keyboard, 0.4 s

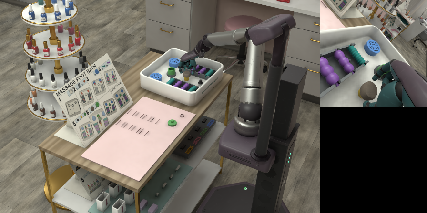R 150 1392 2182, 0 100 0, -98 0 22, 32, tips 14 15 124, 15 79 125, 6 44 66, -10 42 58, -22 41 52. Base. Camera 1474, 0 60 80, 100 0 0

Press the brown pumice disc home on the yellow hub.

> d1 r12 thumb 0 1 0 index 0 -1 0 middle 0 0 5 ring -1 1 3 little 0 -1 3
